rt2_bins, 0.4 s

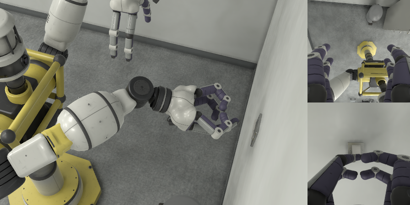R 963 -8 1219, 92 19 -33, -20 98 0, 0, tips 0 0 235, 29 18 173, -29 18 173, -29 -18 173. L 517 244 1283, 0 0 -100, 0 -100 0, 202, tips 29 117 235, 29 -117 234, -29 -117 234, -29 117 234. Camera 912 -748 2173, -19 60 -78, 96 29 0

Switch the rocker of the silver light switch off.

0 142 130 127 129 120 129 255 128 128 128 128 128 128 128 128 128 128 128 128 128 128 128 128 128 128 0 128 128 128 128 128 128 128 128 128 128 128 128
